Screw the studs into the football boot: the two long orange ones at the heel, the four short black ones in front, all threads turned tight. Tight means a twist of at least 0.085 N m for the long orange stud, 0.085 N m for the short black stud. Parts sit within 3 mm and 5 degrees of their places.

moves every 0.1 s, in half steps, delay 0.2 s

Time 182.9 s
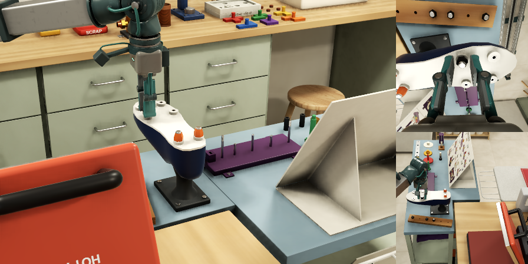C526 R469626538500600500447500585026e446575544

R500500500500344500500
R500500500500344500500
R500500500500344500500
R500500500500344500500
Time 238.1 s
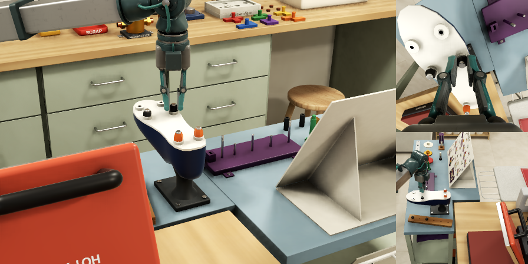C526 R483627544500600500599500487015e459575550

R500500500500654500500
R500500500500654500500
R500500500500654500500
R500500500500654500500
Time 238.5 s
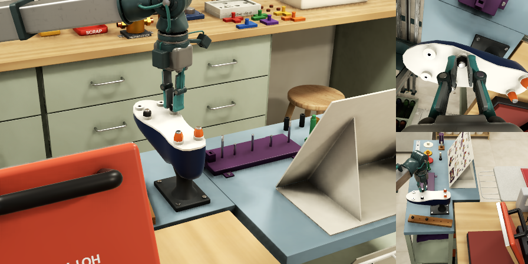C526 R483627544500600500559500419015e460575550

R500500500500654500500
R500500500500654500500
R500500500500654500500
R500500500500652500500
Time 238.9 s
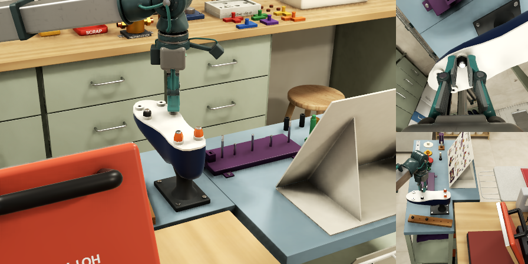C526 R483627544500600500480500402015e460575550

R500500500500652500500
R500500500498654500500
R500500500498654500500
R500500500498654500500
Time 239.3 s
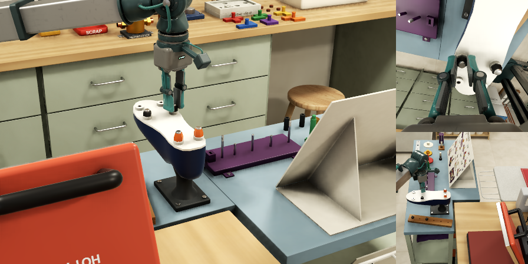C526 R483627544500600500415500447015e460575550

R500500500500654498500
R500500500500654498500
R500500500500654498500
R500500500500654500500
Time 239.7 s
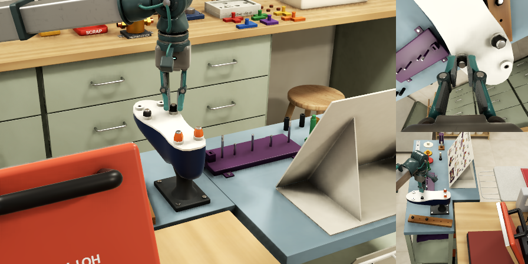C526 R483627544500600500403500526015e460575550

R500500500500654500500
R500500500500654500500
R500500500500628500500
R500500500500586500500
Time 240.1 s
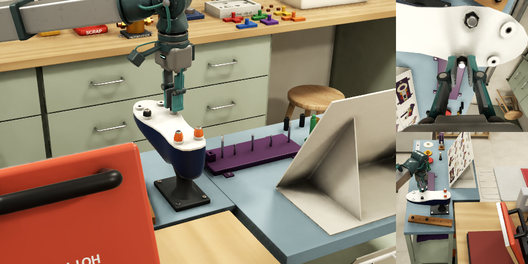C526 R483627544500600500453500589015e460575550

hold
hold
hold
hold
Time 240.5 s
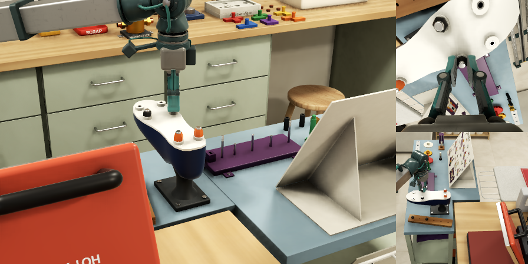C526 R483627544500600500498500600015e460575550

hold
R500500500500500500510
hold
hold
hold
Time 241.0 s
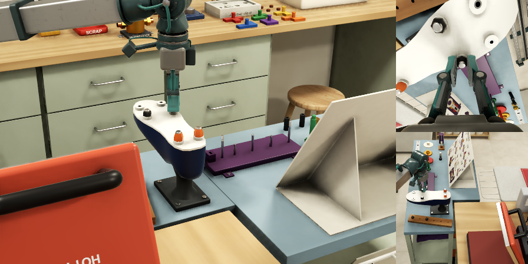C526 R483627544500600500499500600018e460575550

hold
hold
R500500500500484500500
R500500500500458500500
R500500500500424500500
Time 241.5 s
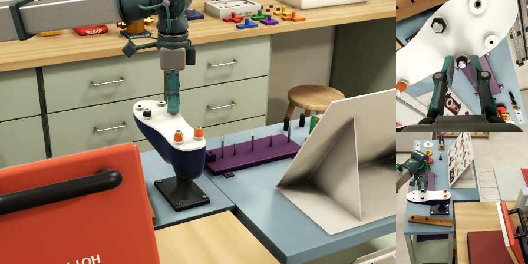C526 R483627544500600500498500600026e460575550

R500500500500390500500
R500500500500366500500
R500500500500352500500
R500500500500346500500
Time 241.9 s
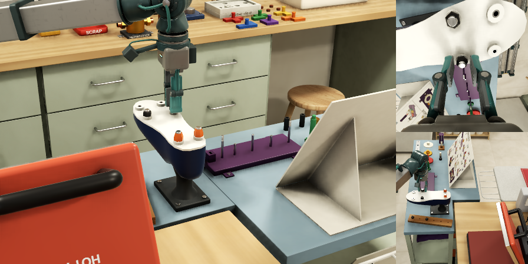C526 R483627544500600500452500587026e460575550

R500500500500346500500
R500500500500344500500
R500500500500344500500
R500500500500344500500
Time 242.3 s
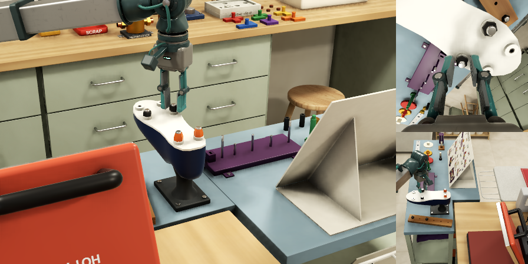C526 R483627544500600500403500524026e459575550

R500500500500344500500
R500500500500344500500
R500500500500344500500
R500500500500344500500
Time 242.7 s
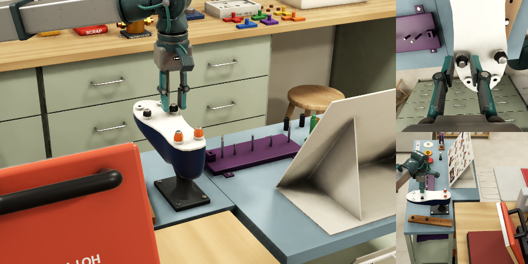C526 R483627544500600500417500444026e459575550

R500500500500346502500
R500500500500346502500
R500500500500344500500
R500500500500344500500
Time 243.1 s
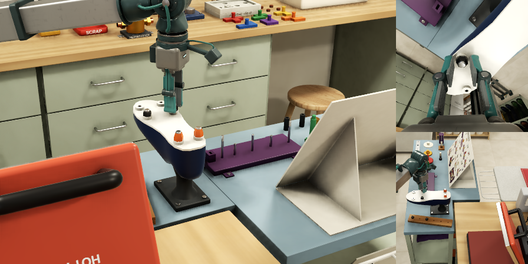C526 R483627544500600500485500401026e460575550

R500500500500344500500
R500500500500344500500
R500500500500344500500
R500500500500344500500
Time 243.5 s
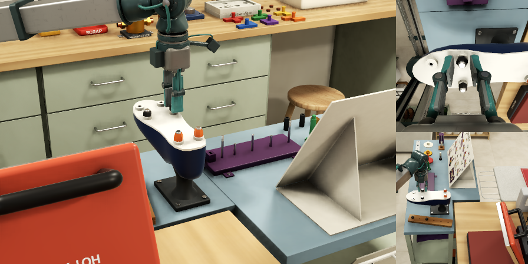C526 R483627544500600500563500422026e460575550

R500500500500344500500
R500500500500344500500
R500500500500344500500
R500500500500370500500
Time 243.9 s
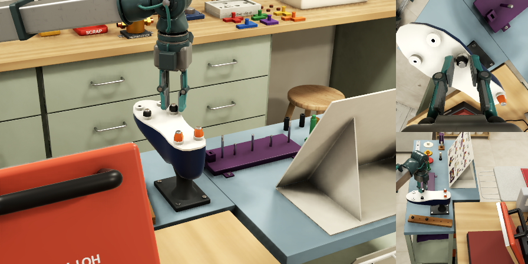C526 R483627544500600500600500494026e460575550

R500500500500414500500
hold
R500500500500484500500
hold
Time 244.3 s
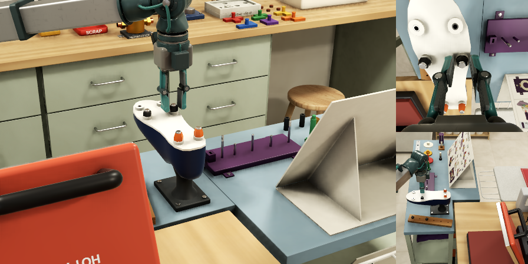C526 R483627544500600500587500549026e460575550

hold
hold
R500500500500500500474
hold
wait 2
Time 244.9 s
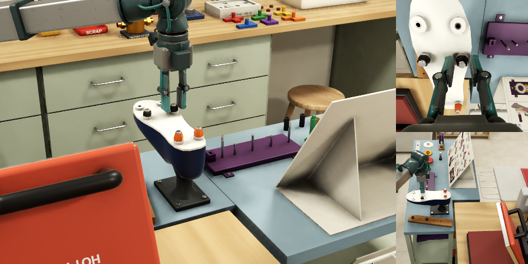C526 R483627544500600500586500551025e459575550

hold
hold
R500500500500514500500
R500500500500540500500
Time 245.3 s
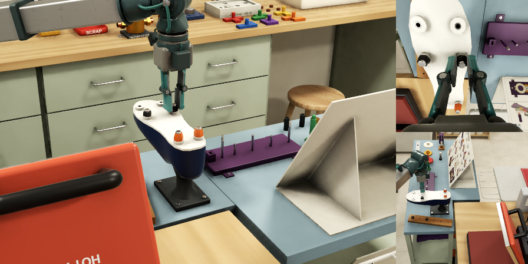C526 R483627544500600500586500551016e459575550

R500500500500576500500
R500500500500612500500
R500500500500636500500
R500500500500648500500
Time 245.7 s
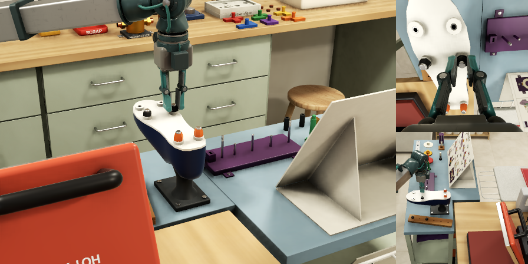C526 R483627544500600500596500530015e459575550

R500500500500652500500
R500500500500654500500
R500500500500656500500
R500500500500656500500
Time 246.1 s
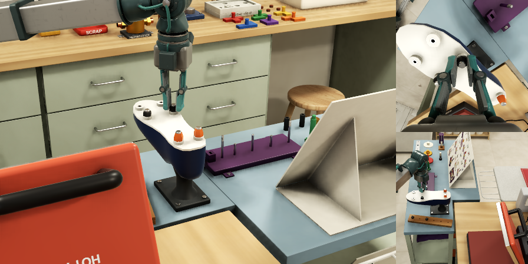C526 R483627544500600500589500454015e460575550

R500500500500656500500
R500500500500656500500
R500500500500656500500
R500500500500656500500
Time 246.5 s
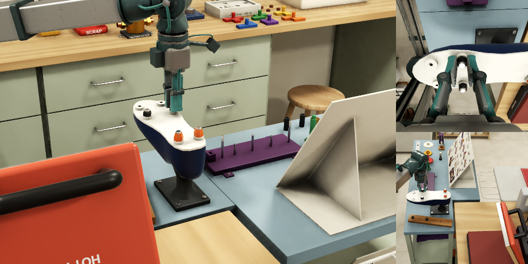C526 R483627544500600500526500403015e460575550

R500500500500656500500
R500500500500656500500
R500500500500656500500
R500500500500656500500
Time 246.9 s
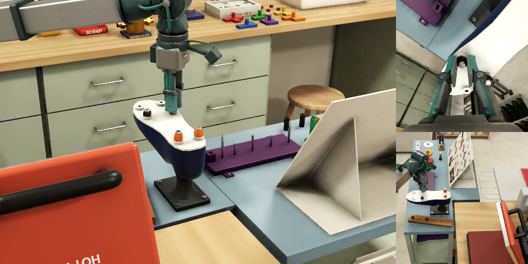C526 R483627544500600500446500416015e460575550

R500500500500656500500
R500500500500656500500
R500500500500640500500
R500500500500610500500
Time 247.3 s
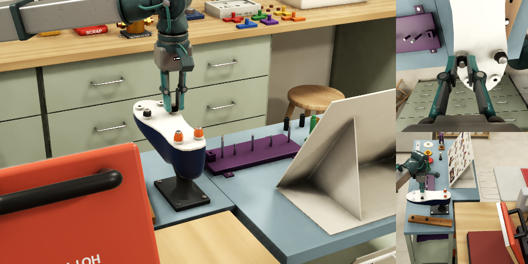C526 R483627544500600500401500483015e460575550

R500500500500580500500
R500500500500562500500
R500500500500554500500
R500500500500552500500
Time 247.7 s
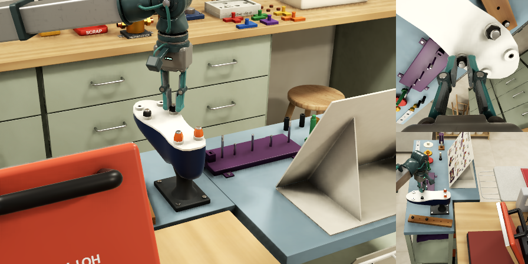C526 R483627544500600500409500541015e460575550

R500500500500568500500
R500500500500598500500
R500500500500626500500
R500500500500644500500
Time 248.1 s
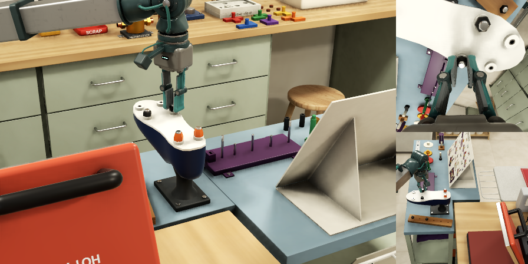C526 R483627544500600500426500568015e459575550

R500500500500628500500
R500500500500586500500
hold
hold
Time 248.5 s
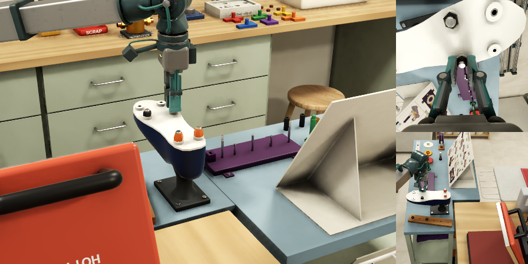C526 R483627544500600500487500599015e459575550

hold
hold
hold
R500500500500500500510
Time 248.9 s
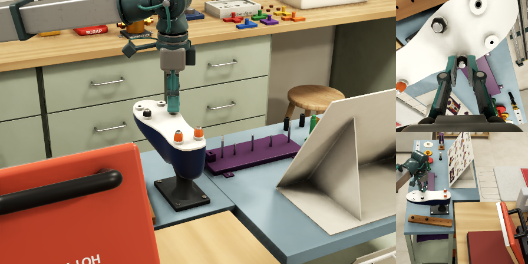C526 R483627544500600500499500600015e459575550

hold
hold
hold
hold
hold
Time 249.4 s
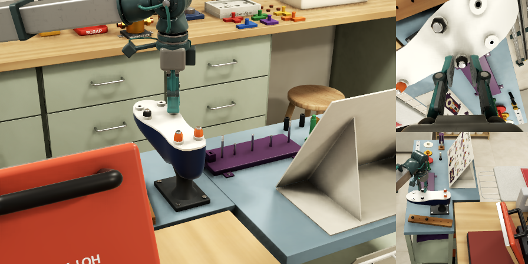C526 R483627544500600500499500600026e459575550

R500500500500486500500
R500500500500460500500
R500500500500424500500
R500500500500390500500
R500500500500366500500
